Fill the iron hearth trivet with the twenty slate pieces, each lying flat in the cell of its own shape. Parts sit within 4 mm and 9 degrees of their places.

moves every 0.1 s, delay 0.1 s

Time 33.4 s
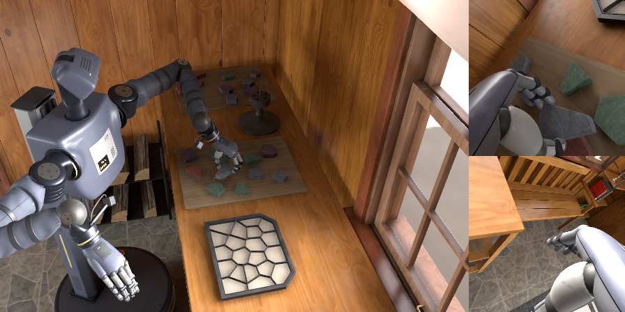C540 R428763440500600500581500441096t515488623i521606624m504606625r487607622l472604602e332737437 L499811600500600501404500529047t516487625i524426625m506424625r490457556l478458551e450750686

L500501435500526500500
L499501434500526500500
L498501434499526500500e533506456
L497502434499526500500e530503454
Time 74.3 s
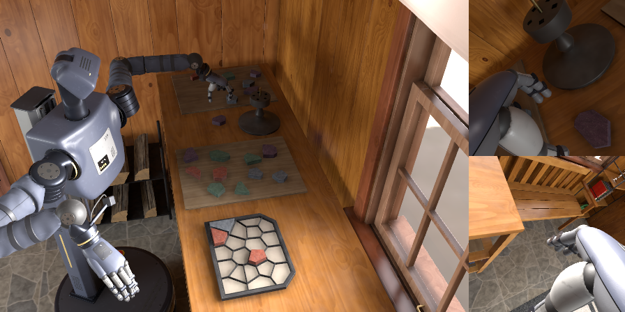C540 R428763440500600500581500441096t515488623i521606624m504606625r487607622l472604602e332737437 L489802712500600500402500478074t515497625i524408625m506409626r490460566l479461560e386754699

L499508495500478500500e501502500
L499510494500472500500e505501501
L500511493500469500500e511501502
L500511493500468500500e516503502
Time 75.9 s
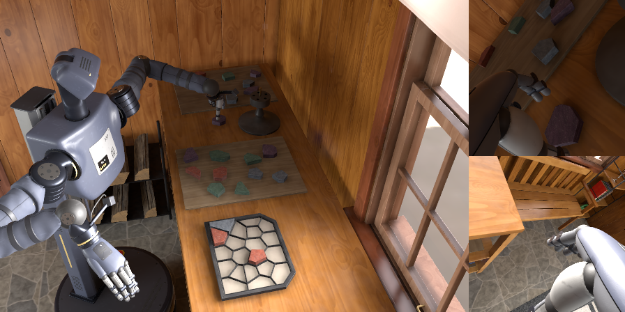C540 R428763440500600500581500441096t515488623i521606624m504606625r487607622l472604602e332737437 L489815705500600500484500401076t515499625i524407625m506408626r490460566l479461560e407754701

L500513500i500506500
L500515500500499500500t500496500i500506500m500505500
L500516500t500496500i500506500m500505500
L500513500t500496500i500506500m500505500
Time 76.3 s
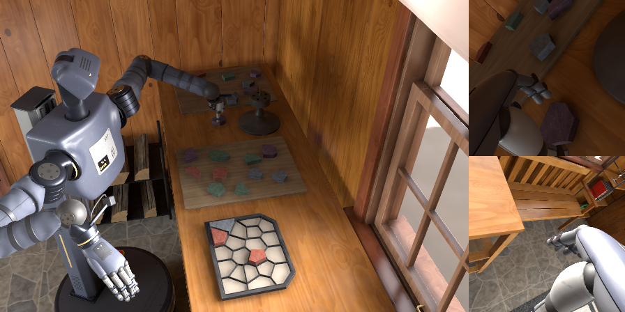C540 R428763440500600500581500441096t515488623i521606624m504606625r487607622l472604602e332737437 L489821705500600500486500401066t515495625i524415625m506414626r490460566l479461560e410753701

L499508500t500496500i500505500m500505500
L499504500t500496500i500500501m500505500
Lt500501500i500499500m500505500
L500500500m500506500
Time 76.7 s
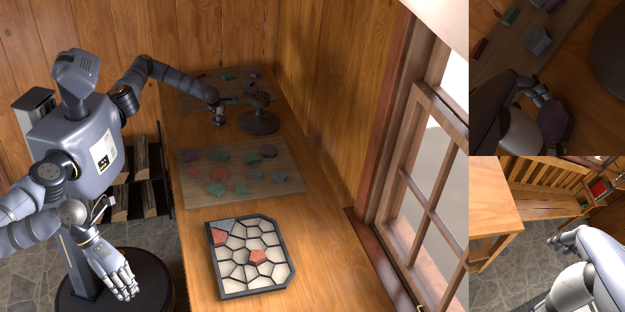C540 R428763440500600500581500441096t515488623i521606624m504606625r487607622l472604602e332737437 L489824705500600500486500401058t515491624i524417626m506420626r490460566l479461560e410752701

Lm500506500
Lt500498500i500501500m500501499
Lt500492500i499503500m500502499r500500499l500500499
Lt500487499i499506500m500504498r500500497l500500497
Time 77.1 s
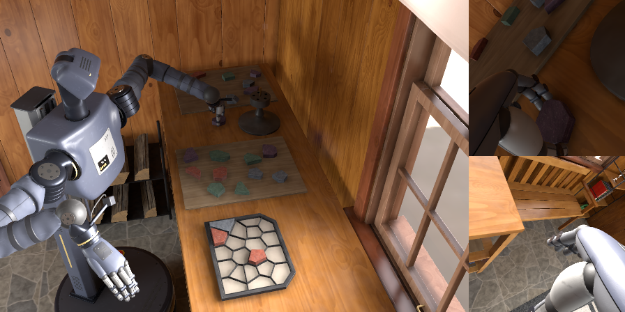C540 R428763440500600500581500441096t515488623i521606624m504606625r487607622l472604602e332737437 L489824705500600500486500401057t515493624i524417625m506424626r490460566l479461560e410752701

Lt501486499i499506500m500506499
L500498500t501486499i500508500m500508499r500500497l501500497
L500490500i500509499r500500497
L500482498r500500497l501499498
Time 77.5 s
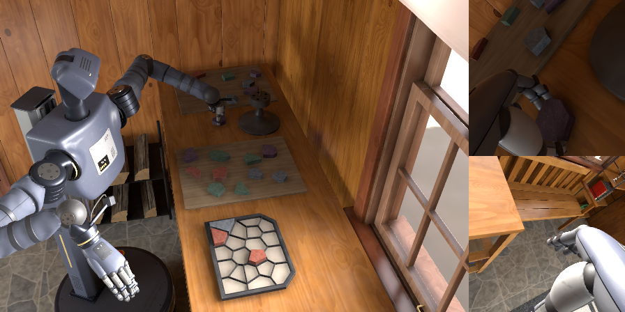C540 R428763440500600500581500441096t515488623i521606624m504606625r487607622l472604602e332737437 L489823705500600500486500401053t515490624i524419626m506425626r490460562l479461556e410752701

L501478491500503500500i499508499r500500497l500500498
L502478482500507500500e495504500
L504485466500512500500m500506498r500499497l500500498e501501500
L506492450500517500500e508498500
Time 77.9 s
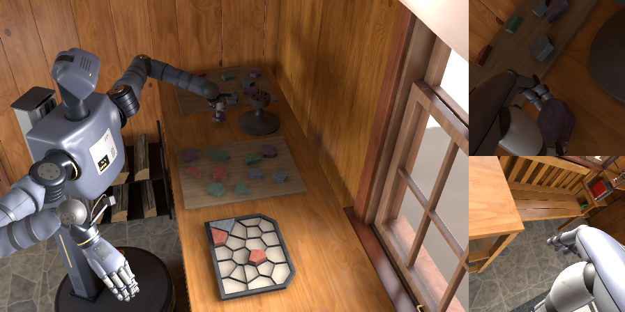C540 R428763440500600500581500441096t515488623i521606624m504606625r487607622l472604602e332737437 L489815699500600500479500402053t515490625i524419625m506425626r490460559l479460554e409753701

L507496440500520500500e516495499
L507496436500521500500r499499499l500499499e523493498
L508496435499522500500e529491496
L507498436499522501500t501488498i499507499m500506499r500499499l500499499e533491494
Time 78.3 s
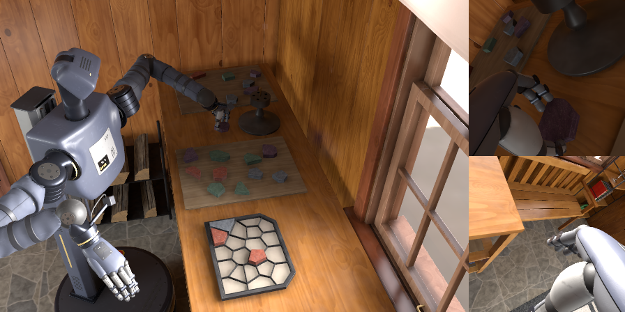C540 R428763440500600500581500441096t515488623i521606624m504606625r487607622l472604602e332737437 L492813673500600501451501413037t516480624i524425625m506430624r490459557l479459552e418750700

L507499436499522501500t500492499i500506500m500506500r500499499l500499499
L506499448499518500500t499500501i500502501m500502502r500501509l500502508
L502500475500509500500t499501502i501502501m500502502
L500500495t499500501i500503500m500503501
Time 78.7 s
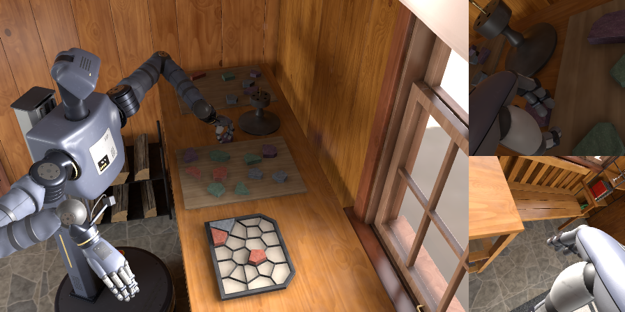C540 R429763440500600500581500441096t515488623i521606624m504606625r487607622l472604602e332737437 L495812649500600500428500431026t516474624i523430625m506435625r490460562l478461556e432746696

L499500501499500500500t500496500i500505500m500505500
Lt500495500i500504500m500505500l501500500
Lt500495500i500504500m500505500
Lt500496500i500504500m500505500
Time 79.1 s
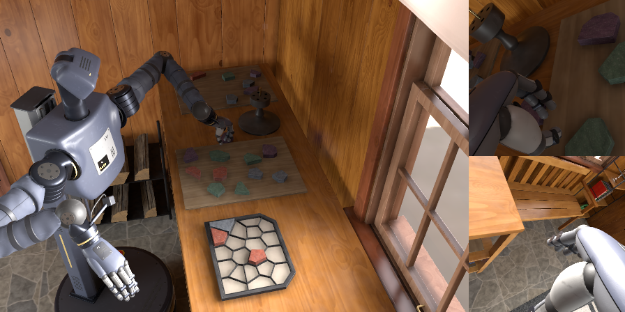C540 R428763440500600500581500441096t515488623i521606624m504606625r487607622l472604602e332737437 L495812649500600500428500431017t515470624i524435625m506441625r490459566l479461560e431746696

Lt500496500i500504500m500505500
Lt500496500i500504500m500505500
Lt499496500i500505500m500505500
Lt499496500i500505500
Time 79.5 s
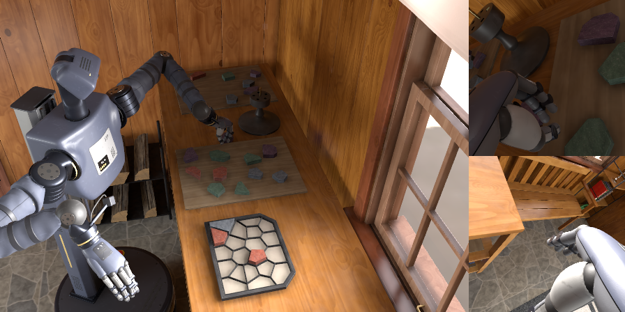C540 R428763440500600500581500441096t515488623i521606624m504606625r487607622l472604602e332737437 L495812649500600500428500431007t515465624i524440625m506447626r490459566l479461560e431746696

Lt500495500i500505500
L499498503t500508500i500492500m500486500
L497496509t500518500i500482500m500477500
L494491521t500525500i500477500m500476500
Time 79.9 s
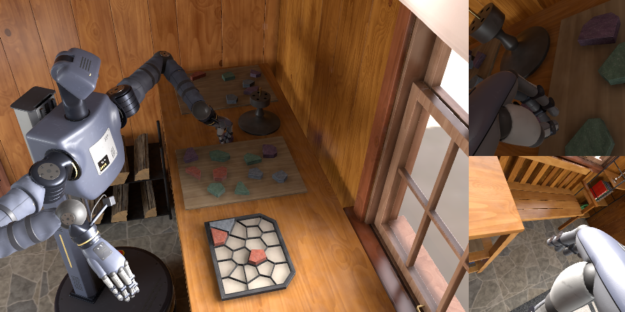C540 R428763440500600500581500441096t515488623i521606624m504606625r487607622l472604602e332737437 L494812650500600500428500431011t515466625i524440625m506441626r490459566l479461559e429747697

L491484535t500526500i500477500m500479500
L489481542i500483500m500482500
L490482539
L492486530e467512501
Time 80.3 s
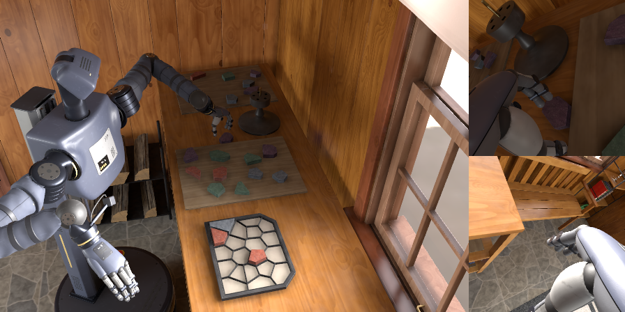C540 R428763440500600500581500441096t515488623i521606624m504606625r487607622l472604602e332737437 L491805665500600500428500431066t515494625i524412626m506413626r490459566l479461560e409752701

L495492519e479509500
L498496510
L499498504
L500499501
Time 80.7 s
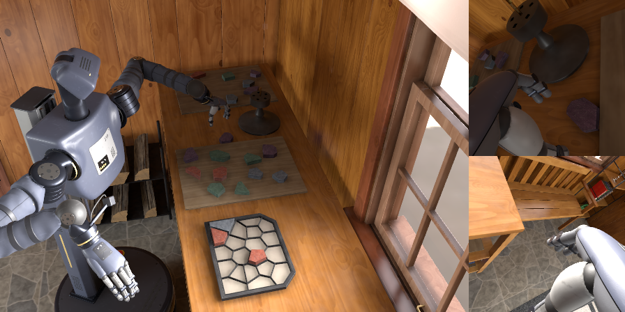C540 R428763440500600500581500441096t515488623i521606624m504606625r487607622l472604602e332737437 L489802672500600500428500431071t515496625i524411626m506410626r490459566l479461560e403755701

hold
hold
L501502500500495500500t500503500i500497500m500497500
L503504499500489500500
L506508499500479500500
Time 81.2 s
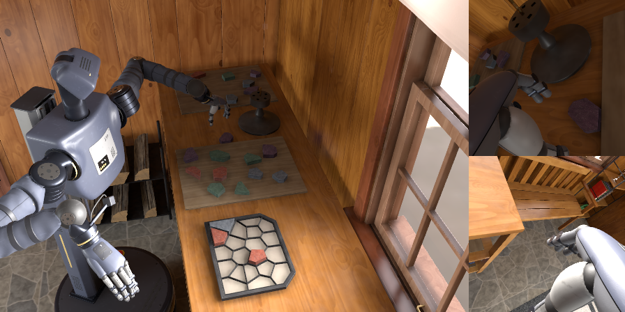C540 R428763440500600500581500441096t515488623i521606624m504606625r487607622l472604602e332737437 L489802672500600500431500427074t515498625i524409626m506409626r490459566l479461560e406754701

L508511498500470500500
L509514498500464500500
L509515498500462500500
L509515498500461500500
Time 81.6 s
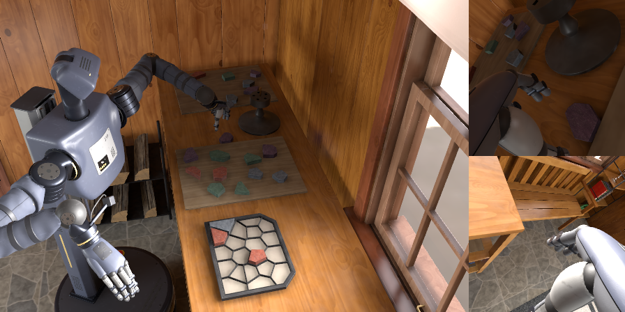C540 R428763440500600500581500441096t515488623i521606624m504606625r487607622l472604602e332737437 L492807671500600499471500404076t515499625i524408626m506408626r490459566l479461560e426747698

L509515498500462500500
L508513499501467500500
L506511499500473500500
L504508499500481500500
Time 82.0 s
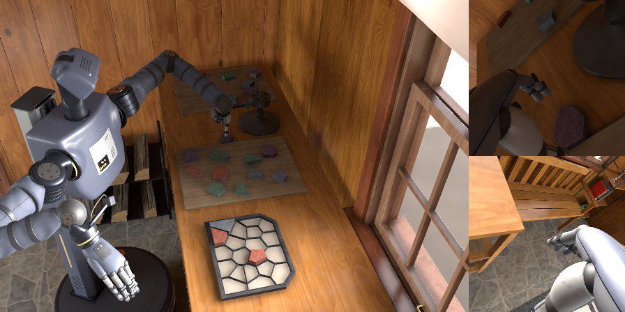C540 R428763440500600500581500441096t515488623i521606624m504606625r487607622l472604602e332737437 L496814671500600500523500403076t515499625i524408626m506408626r490459566l479461560e442743692

L503505500500489500500
L501502500500495500500e505497497
Le501497499
hold
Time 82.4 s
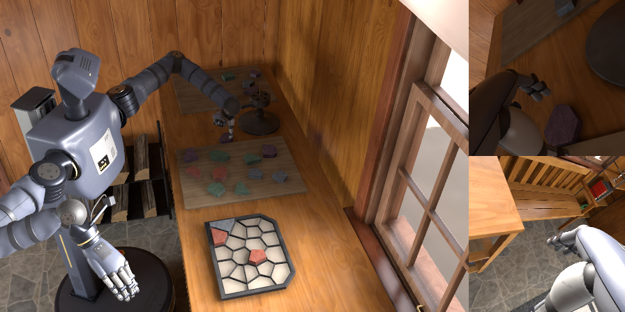C540 R428763440500600500581500441096t515488623i521606624m504606625r487607622l472604602e332736437 L497815670500600500538500407076t515499625i524408626m506408626r490459566l479461559e445742690

hold
L500507501t500497500i500503500m500504500
L500513501t500496500i500504500m500505500
L500516501i500504500m500505500
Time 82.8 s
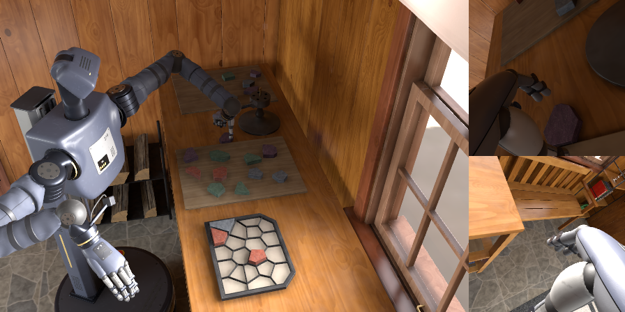C540 R428763440500600500581500441096t515488623i521606624m504606625r487607622l472604602e332736437 L497818671500600500538500407073t515497625i524409626m506410626r490459566l479461560e446742689

L500516500t500496500i500504500m500505500
L500512500t500496500i500504500m500505500
L500508500t500496500i500504500m500505500
Lt500496500i500504500m500505500
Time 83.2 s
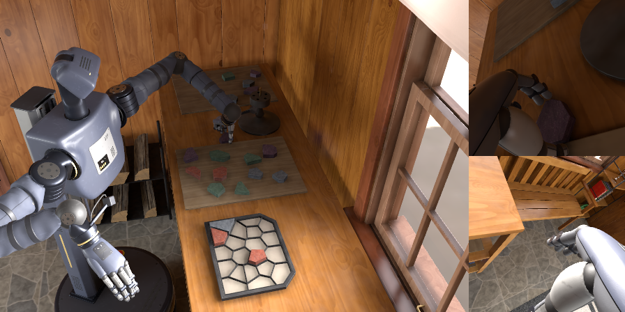C540 R428763440500600500581500441096t515488623i521606624m504606625r487607622l472604602e332736437 L497823671500600500538500407062t515493625i524415626m506416626r490459566l479461559e447743688

Lt500496500i500504500m500505500
Lt500496500i500499500m500505500
Lt500496500m500506500
Lt500495500m500500499
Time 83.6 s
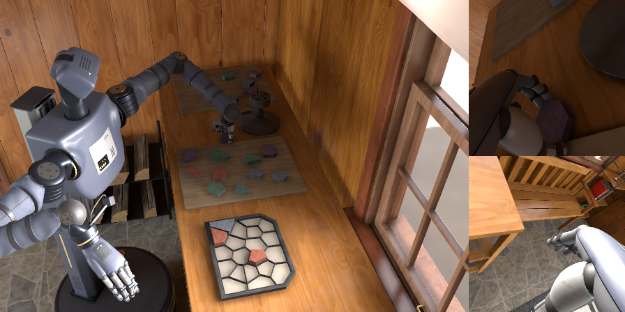C540 R428763440500600500581500441096t515488623i521606624m504606625r487607622l472604602e332736437 L497824671501600500538500407058t515491625i524416626m506421626r490459566l479461559e447743688

hold
Li500502500m500503499
Lt501491499i500505499m500507499r500500498l500500498
Lt501487499i499507500m500509499r500500497
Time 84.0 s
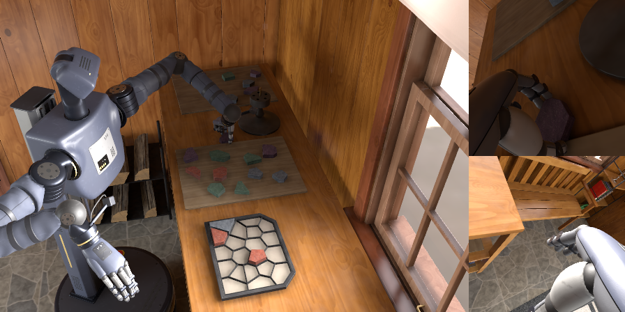C540 R428763440500600500581500441096t515488623i521606624m504606625r487607622l472604602e332736437 L497824671501600500538500407056t515490624i524416626m506422625r490459565l479461559e447743688

Lm500507499r500500497l501500497
Lt501486499i499507500m500508499r500500497
Lr500500497l501499497
Lr500500497
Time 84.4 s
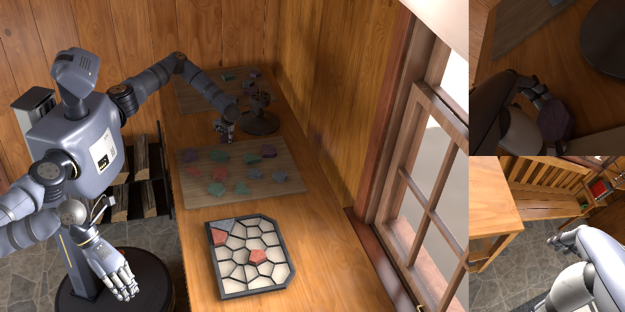C540 R428763440500600500581500441096t515488623i521606624m504606625r487607622l472604602e332736437 L497824671501600500538500407054t515489624i524418626m506424625r490460562l479461556e447743688

hold
Lr500499497l500500498
hold
hold
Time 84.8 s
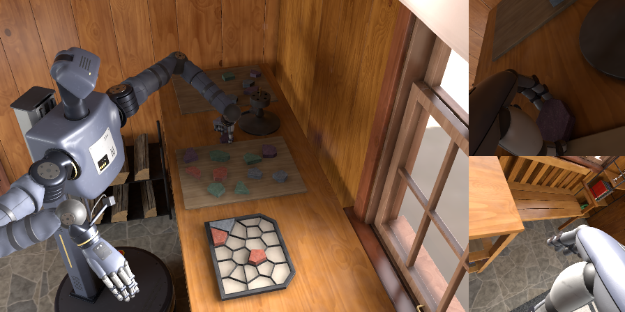C540 R428763440500600500581500441096t515488623i521606624m504606625r487607622l472604602e332736437 L497824671501600500538500407053t515489624i524418626m506424626r490459558l479460553e447743688

Lt500486498r500499498l500499499
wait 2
L499492500t500486499m500507498r499499499l500499499
L499483499500501501500
L501477493500504500500
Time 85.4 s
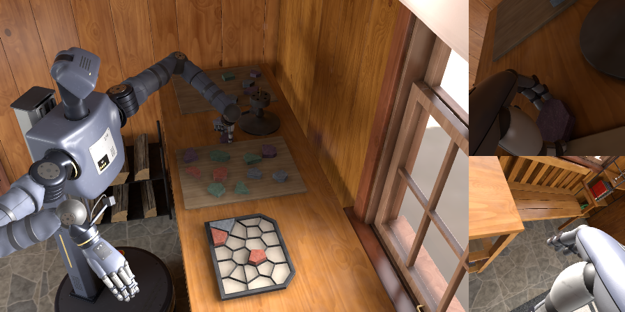C540 R429763440500600500581500441096t515488623i521606624m504606625r487607622l472604602e332736437 L497822671500600500538500407053t515489624i524418626m506424626r490458556l478459551e446743689

L502477482500509500500
L503484465500517500500
L504492451500525500500
L505496443500529500500
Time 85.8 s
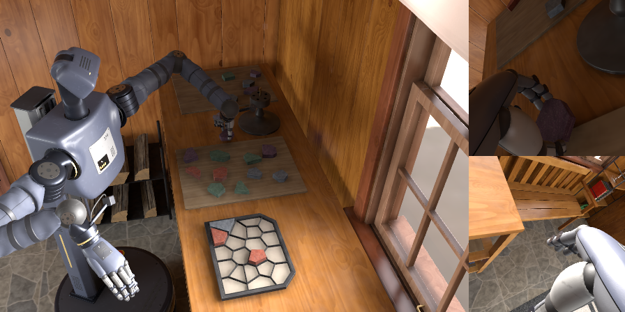C540 R428763440500600500581500441096t515488623i521606624m504606625r487607622l472604602e332736437 L498814660500600500519500402053t515489624i524418626m506424625r490457556l478458551e450741687

L505496439500531500500e528492478
L505496437500531500500e531490473
L505496438500531500500e530490471
L505497438499532501500
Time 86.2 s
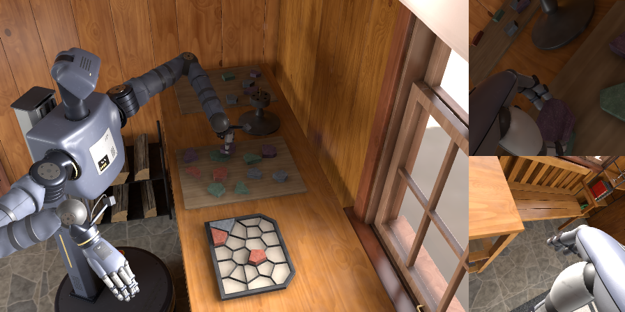C540 R428763440500600500581500441096t515488623i521606624m504606625r487607622l472604602e332737437 L500812633500600501473501404053t515489624i524418626m506424625r490457556l478458551e463738675

L505498438499532500500
L505498438499531500500
L505498438499531500500e523493462
L505498438500531500500e520492464
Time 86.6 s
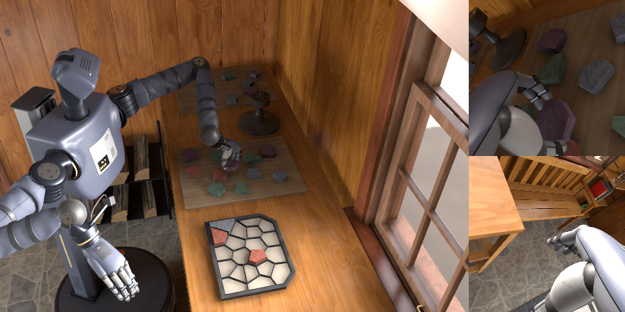C540 R428763440500600500581500441096t515488623i521606624m504606625r487607622l472604602e332737437 L502812606500600500431500427053t515489624i524418626m506424625r490457556l478458551e474735660

L505498438500532500500t499486499e517494465
L505499438499532500500e514496467
L506498438499531500500e512495467
L505499439499531500500e510498467
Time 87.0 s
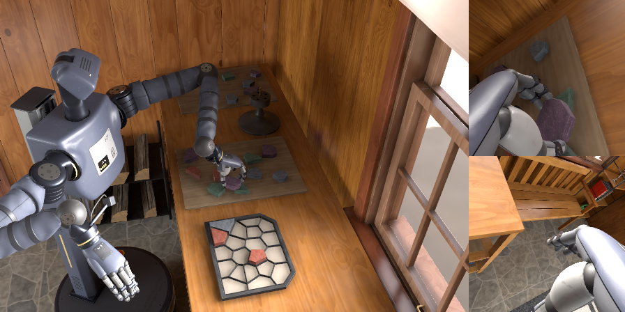C540 R428763440500600500581500441096t515488623i521606624m504606625r487607622l472604602e332737437 L504811578499600501405500468053t514489624i524418626m506424625r490457556l478458551e481733643

L506499438499531500500e509500468
L506500438499531500500e507499468
L506500439499531500500e505500468
L506500439499532500500e504503468
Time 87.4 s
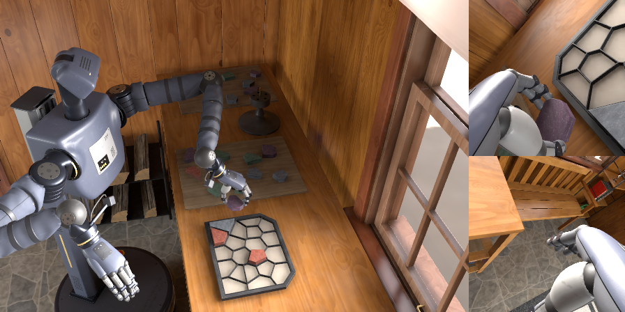C540 R428763440500600500580500441096t515488623i521606624m504606625r487607622l472604602e332737437 L506811555499600501400499509053t514489624i524418626m506424625r490457556l478458551e484733632

L506500438499532499500e503504467
L506501438498531499500e501505464
Re500500500 L506502440499530500500e499506463
L506501448499527500500e498507466
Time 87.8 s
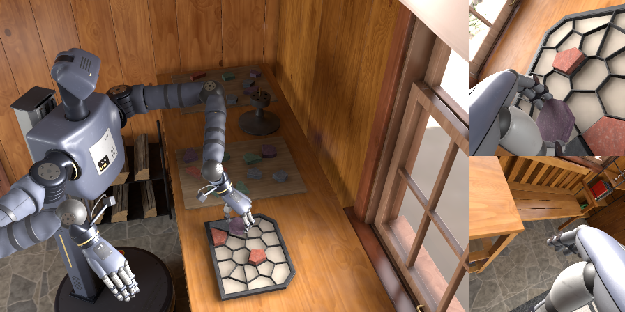C540 R428763440500600500581500441096t515488623i521606624m504606625r487607622l472604602e332737437 L508813524500600501419499559053t514489624i524418626m506424625r490457556l478458551e485735612

L506501458498522500500
L505501472498514500500t501486499m500508498
L504500483499508500500
L502500493499504500500
